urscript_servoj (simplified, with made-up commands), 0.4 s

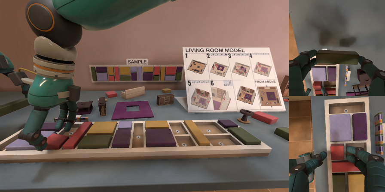R joints 116 18 -98 84 100 -50 94, 430 172 59, 3 30 -95, 99 -12 0, 46, tips 0 -32 146, 12 31 146, -12 31 147. L joints 105 77 -96 89 -77 73 23, 535 346 105, 1 0 -100, 99 -15 1, 95, tips 0 58 146, 12 -54 147, -12 -54 147. Torso joints 445. Base. Camera 197 -14 226, 93 -14 -33, -15 -99 0
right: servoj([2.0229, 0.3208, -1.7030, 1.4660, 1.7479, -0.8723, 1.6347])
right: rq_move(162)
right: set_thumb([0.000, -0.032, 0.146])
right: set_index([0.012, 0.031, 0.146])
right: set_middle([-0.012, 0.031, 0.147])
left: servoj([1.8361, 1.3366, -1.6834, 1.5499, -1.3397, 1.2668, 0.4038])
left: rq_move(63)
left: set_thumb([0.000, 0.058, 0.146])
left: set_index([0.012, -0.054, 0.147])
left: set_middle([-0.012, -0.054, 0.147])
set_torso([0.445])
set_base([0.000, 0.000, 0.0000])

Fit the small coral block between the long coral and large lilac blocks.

right: servoj([1.9991, 0.3026, -1.7216, 1.4487, 1.7321, -0.8516, 1.6326])
left: servoj([1.8343, 1.3348, -1.6845, 1.5489, -1.3399, 1.2657, 0.4038])
left: rq_move(93)
left: set_thumb([0.000, 0.041, 0.146])
left: set_index([0.012, -0.041, 0.147])
left: set_middle([-0.012, -0.041, 0.147])
